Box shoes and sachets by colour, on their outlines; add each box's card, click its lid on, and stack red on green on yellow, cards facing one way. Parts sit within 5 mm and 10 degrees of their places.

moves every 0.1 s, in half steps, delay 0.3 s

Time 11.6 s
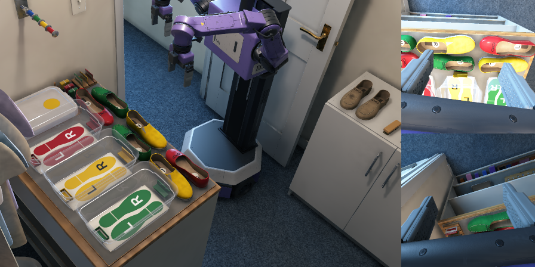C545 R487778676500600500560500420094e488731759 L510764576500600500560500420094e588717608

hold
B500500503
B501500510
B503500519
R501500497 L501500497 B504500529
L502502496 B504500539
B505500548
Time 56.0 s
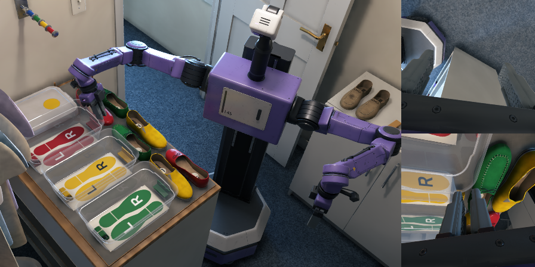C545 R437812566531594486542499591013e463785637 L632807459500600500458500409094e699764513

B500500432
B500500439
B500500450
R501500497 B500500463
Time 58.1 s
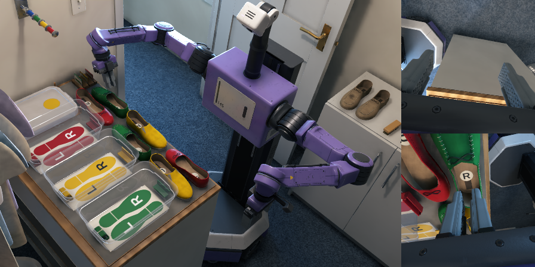C545 R438822619525594476571499571013e490787682 L582807452500600500429500429094e661764478

R513550487
R512544488
R509530492
R505514497498500501527
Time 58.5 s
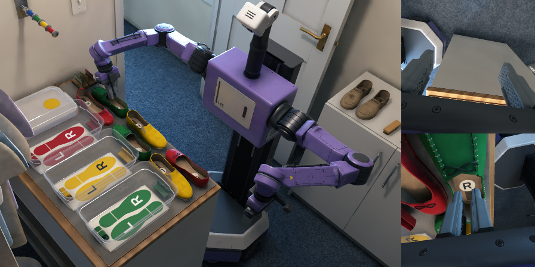C545 R441833616525594476570499571013e491790682 L582807452500600500429500429094e661764478

R500502500
R500498500
R500498500500500500500
hold
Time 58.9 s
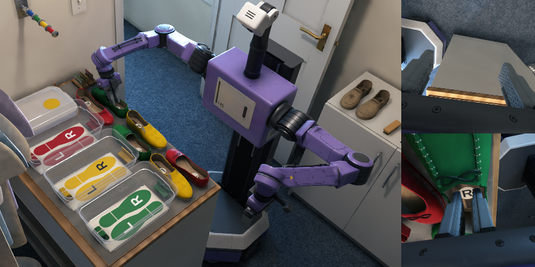C545 R443839614525594476570500571025e492791683 L582807452500600500429500429094e661764478

hold
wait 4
R500470500
R500440500
R500408500
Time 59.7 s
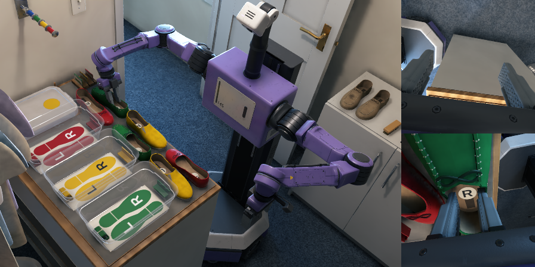C545 R443839614525594476570500571028e492791683 L582807452500600500429500429094e661764478

R500390500
R499380498501502502500
R500380493501508502500
R506392464500518500500
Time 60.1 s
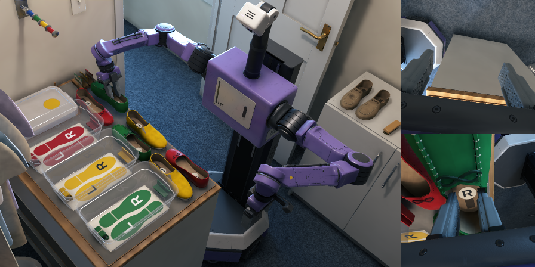C545 R442828614524594476571500571028e491789683 L582807452500600500429500429094e661764478

R511412430500530500500
R516446396502538499500
R521476377500542500500
R522494367500542500500
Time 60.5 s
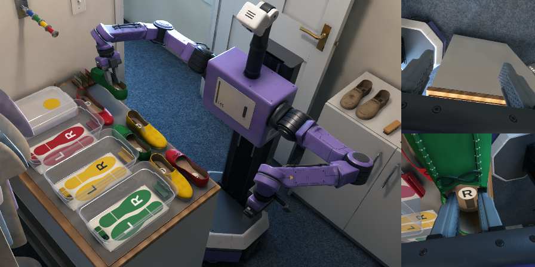C545 R443808611522594474575500566028e488785681 L582807453500600500429500429094e661764478

R522500364498542501500
R521500363498542501500
R521500363498542501500
R522500364498542501500
